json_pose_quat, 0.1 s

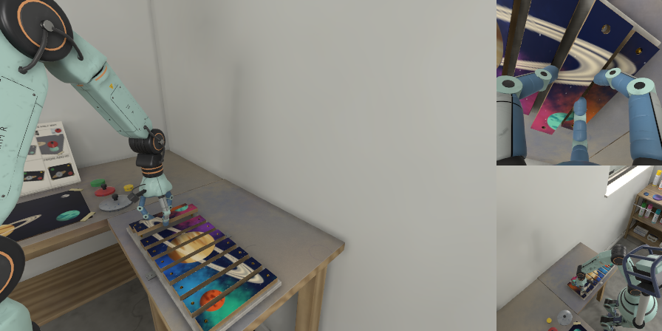R 384 37 48, 0 -2 -100, 43 90 -1, 44, tips 0 -36 147, 23 14 146, -23 15 145. Base. Camera -109 -495 485, 85 38 -37, 41 -91 -1
{"arm": {"position": [0.384, 0.037, 0.048], "rotation": [0.001, 0.222, 0.975, -0.008], "gripper": 0.044, "thumb": [0.000, -0.036, 0.147], "index": [0.023, 0.014, 0.146], "middle": [-0.023, 0.015, 0.145]}, "base": [0.000, 0.000, 0.000]}

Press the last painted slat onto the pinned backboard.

{"arm": {"position": [0.384, 0.038, 0.043], "gripper": 0.029, "thumb": [0.000, -0.024, 0.144], "index": [0.023, 0.006, 0.144], "middle": [-0.022, 0.007, 0.144]}}
